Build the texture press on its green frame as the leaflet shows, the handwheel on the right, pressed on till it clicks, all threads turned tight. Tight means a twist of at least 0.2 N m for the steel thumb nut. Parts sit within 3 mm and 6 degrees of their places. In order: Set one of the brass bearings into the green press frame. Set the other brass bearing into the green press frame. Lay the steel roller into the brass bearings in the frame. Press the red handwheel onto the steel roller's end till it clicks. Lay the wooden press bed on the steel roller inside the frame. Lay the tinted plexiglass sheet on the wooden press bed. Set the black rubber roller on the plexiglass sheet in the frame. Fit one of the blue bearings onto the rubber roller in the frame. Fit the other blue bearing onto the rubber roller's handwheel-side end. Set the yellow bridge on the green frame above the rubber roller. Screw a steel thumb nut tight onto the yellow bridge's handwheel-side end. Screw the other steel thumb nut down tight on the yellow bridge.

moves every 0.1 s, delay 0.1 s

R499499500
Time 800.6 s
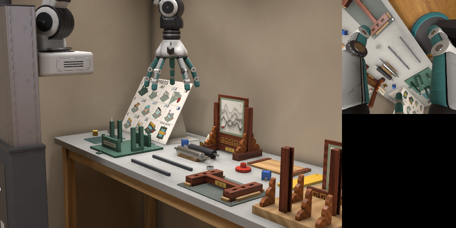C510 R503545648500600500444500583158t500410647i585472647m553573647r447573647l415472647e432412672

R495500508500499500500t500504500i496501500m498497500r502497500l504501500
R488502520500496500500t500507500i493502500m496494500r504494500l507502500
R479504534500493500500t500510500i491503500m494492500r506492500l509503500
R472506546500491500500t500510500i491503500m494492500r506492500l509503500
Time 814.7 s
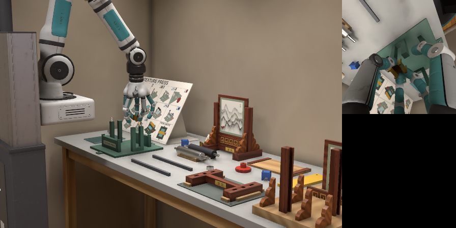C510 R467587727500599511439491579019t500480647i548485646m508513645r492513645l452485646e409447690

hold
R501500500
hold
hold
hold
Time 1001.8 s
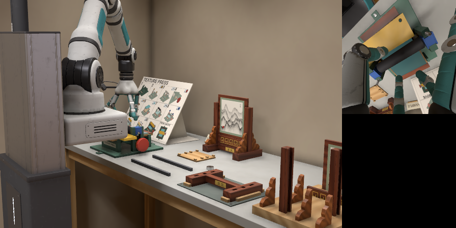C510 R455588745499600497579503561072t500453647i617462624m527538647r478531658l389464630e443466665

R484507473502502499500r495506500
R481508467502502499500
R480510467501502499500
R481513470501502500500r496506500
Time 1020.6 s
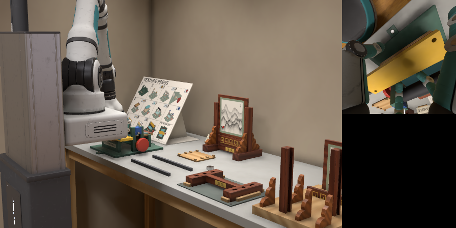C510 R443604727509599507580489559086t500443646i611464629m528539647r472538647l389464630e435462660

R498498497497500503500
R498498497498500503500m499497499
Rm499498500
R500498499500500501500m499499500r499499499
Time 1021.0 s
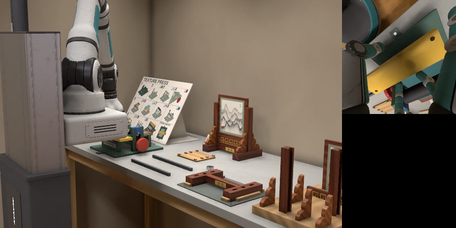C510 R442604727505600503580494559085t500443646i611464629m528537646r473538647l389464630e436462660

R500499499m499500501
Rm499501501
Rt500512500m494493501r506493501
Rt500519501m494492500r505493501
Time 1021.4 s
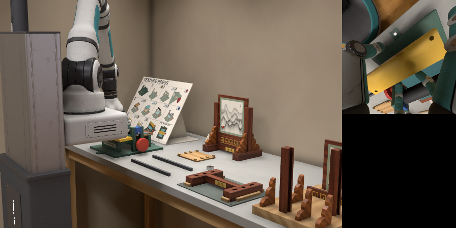C510 R442604727504600503580495559084t500443646i611464629m527537647r472538646l389464630e436462660

Rt500518500m494491499r505494501
Rt500512500m494490499r505493501
Rt500507499m494490498r505493500
Rt500511498m494489497r506491499
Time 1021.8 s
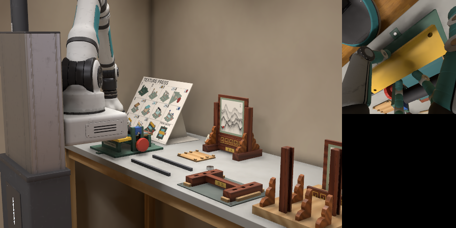C510 R442604727505600503580494559061t500460648i611464629m521530648r477532648l389464630e436462660

Rt500515497m493488496r508489497
Rt500519495m494488495r509487495
Rt500523492
Rt500525489m495488495r507487495
Rt500527488r506487495
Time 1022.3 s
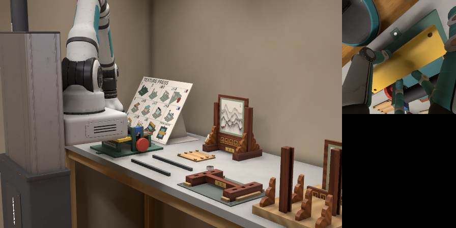C510 R442604726505600503580495559059t500462648i611464629m521530648r479531648l389464630e436462660

hold
hold
R500494499
R500487499
R500480498
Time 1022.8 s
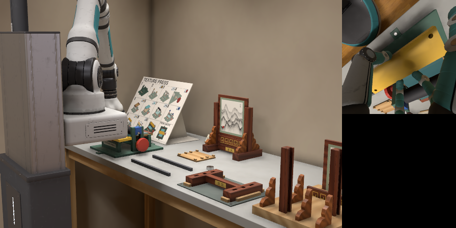C510 R442603726505600503580494559059t500464647i611464629m521532648r479533648l389464630e436462660

R499477497
R499484498
hold
hold
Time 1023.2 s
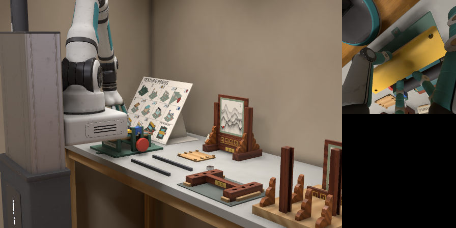C510 R442596726504600503580494559060t500465647i611464629m521532648r479533648l389464630e436458655

hold
hold
R500487499
R501475500
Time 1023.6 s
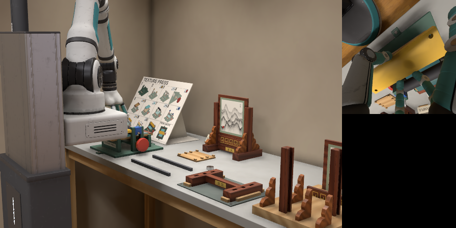C510 R442596726504600503580495559060t500465647i611464629m521532648r479533648l389464630e436458655

R503466504
R506465509499501501500
R512474519
R517487527499501501500
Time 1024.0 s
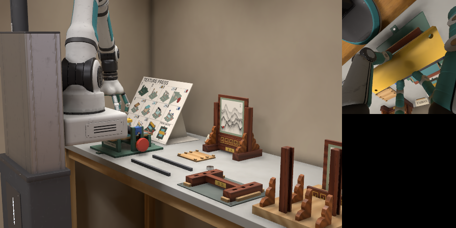C510 R443584728504600503581495559060t500465647i611464629m521532648r479533648l389464630e436455649

R520500531
R519508530
R515511523500500500500
R511509516
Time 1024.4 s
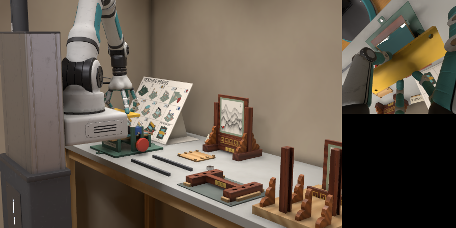C510 R451583741503600501581497558060t500465647i611464629m521532648r479534648l389464630e440460658

R505504507
hold
hold
hold
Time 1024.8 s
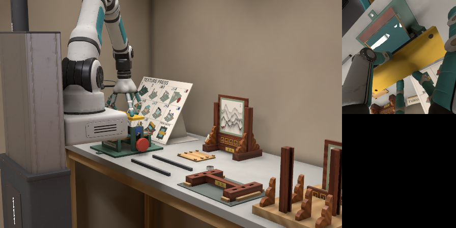C510 R454586746503600501581497558060t500465647i611464629m521532648r479534648l389464630e441464662

R500498499
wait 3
R499500499500501500500
R499502499
R499503499
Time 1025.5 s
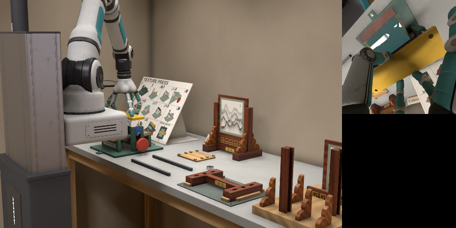C510 R454586746503600501582497558060t500465647i611464629m521532648r479534648l389464630e441464662

R500502499
R500501499
R500501499
R499501498
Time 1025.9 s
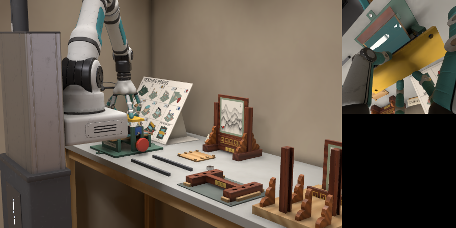C510 R454588746503600501582497558060t500465647i611464629m521532648r479534648l389464630e441464663

R499501498
R500502498
R500502499
R500501499
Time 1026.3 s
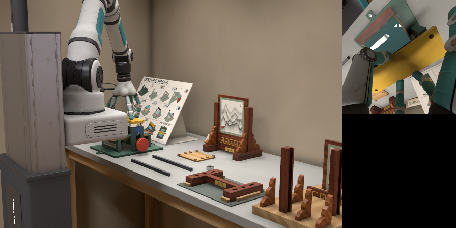C510 R454589746503600501582497558060t500465647i611464629m521532648r479534648l389464630e441465664

hold
hold
R499501498
R499505498
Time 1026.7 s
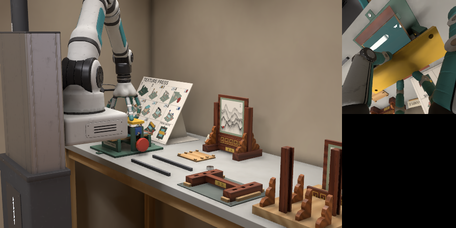C510 R454590746503600501582497558060t500465647i611464629m521532648r479534648l389464630e441465664

R500507499
R500506499
hold
hold
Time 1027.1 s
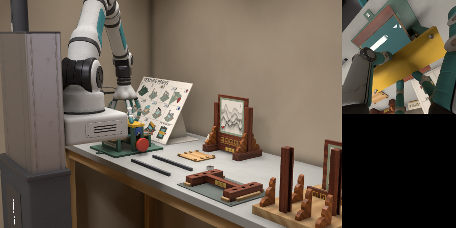C510 R454593746503600501582497558060t500465647i611464629m521532648r479534648l389464630e442467666

hold
Rt500483500m506509500r493509500
Rt500483499r494509500
Rt500483499m507509500r494509500
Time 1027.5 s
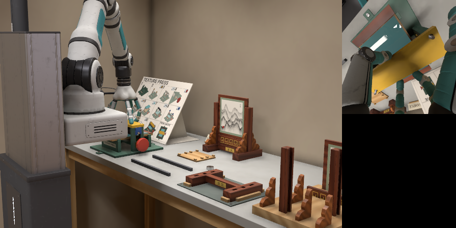C510 R454594746503600501582497558068t500459647i611464629m523535648r477536648l389464630e442467666

R500500499t500491499m505506499r495505499
Rt500500501m502501499r498500499
Rt500504501m501499500r499498499
R500499498m500498500
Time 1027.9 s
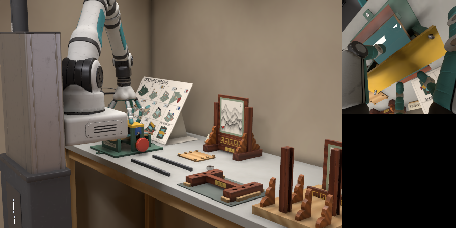C510 R454594746503600501582497558086t500448647i611464629m529541647r472542647l389464630e442467666

hold
Rr500499500
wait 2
R499487498
R497477496
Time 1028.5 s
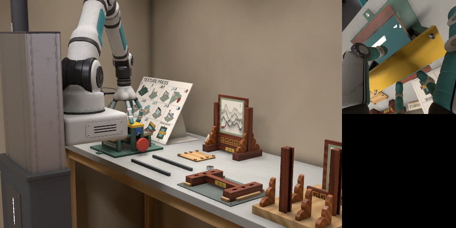C510 R454593746503600501582497558083t500451647i611464629m529540647r472540647l389464630e442467666

R486479487503500497500
R473489476505499493500
R464497469507499490500
R461504466508499490500
